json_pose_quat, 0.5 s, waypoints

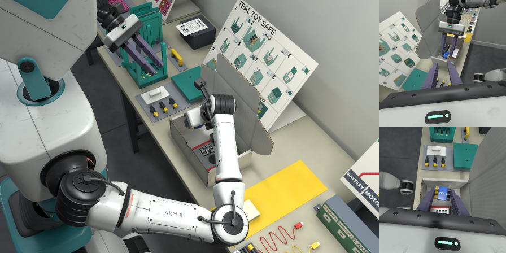R 464 -19 874, 6 55 -83, 99 -13 -1, 49. L 409 133 1011, 36 -70 -61, -89 -46 0, 30. Base. Camera 57 -634 1770, 33 53 -78, 85 -52 1
{"right": {"position": [0.464, -0.019, 0.874], "rotation": [0.195, -0.720, -0.631, -0.215], "gripper": 0.049}, "left": {"position": [0.409, 0.133, 1.011], "rotation": [0.229, 0.767, -0.467, 0.375], "gripper": 0.030}, "base": [0.000, 0.000, 0.000]}

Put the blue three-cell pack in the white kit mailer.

{"right": {"position": [0.464, -0.019, 0.803], "rotation": [0.194, -0.716, -0.633, -0.218], "gripper": 0.061}, "left": {"position": [0.409, 0.133, 1.012], "rotation": [0.229, 0.767, -0.468, 0.375]}}
